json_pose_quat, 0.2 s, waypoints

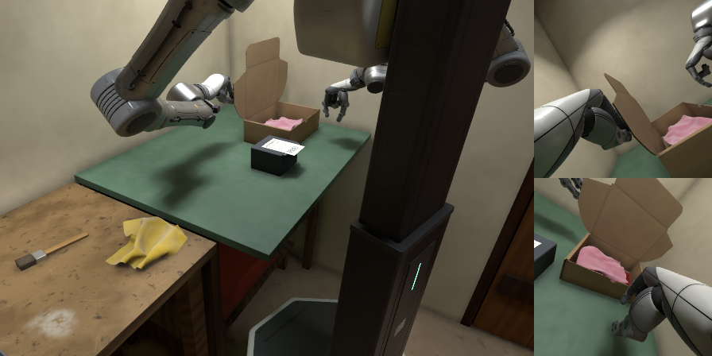R 349 -347 917, 6 1 -100, 100 0 6, 19, tips 14 26 134, 16 76 135, 7 47 80, -11 43 72. L 575 -72 976, 25 -70 -67, -22 63 -74, 0, tips 18 -45 135, 18 -55 135, 7 -47 73, -11 -45 65. Base. Camera -368 649 1350, 63 -60 -50, -68 -73 3
{"right": {"position": [0.349, -0.347, 0.917], "rotation": [0.018, 0.706, 0.707, 0.022], "gripper": 0.019, "thumb": [0.014, 0.026, 0.134], "index": [0.016, 0.076, 0.135], "middle": [0.007, 0.047, 0.080], "ring": [-0.011, 0.043, 0.072]}, "left": {"position": [0.575, -0.072, 0.976], "rotation": [0.070, -0.156, 0.901, -0.400], "gripper": 0.000, "thumb": [0.018, -0.045, 0.135], "index": [0.018, -0.055, 0.135], "middle": [0.007, -0.047, 0.073], "ring": [-0.011, -0.045, 0.065]}, "base": [0.000, 0.000, 0.000]}

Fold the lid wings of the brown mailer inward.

{"right": {"position": [0.350, -0.347, 0.917], "rotation": [0.022, 0.709, 0.704, 0.025], "thumb": [0.014, 0.025, 0.134]}, "left": {"position": [0.567, -0.075, 0.976], "rotation": [0.067, -0.158, 0.901, -0.400], "thumb": [0.020, -0.063, 0.127], "index": [0.021, -0.037, 0.128], "middle": [0.007, -0.048, 0.071], "ring": [-0.011, -0.046, 0.063]}, "base": [0.000, 0.000, -0.001]}
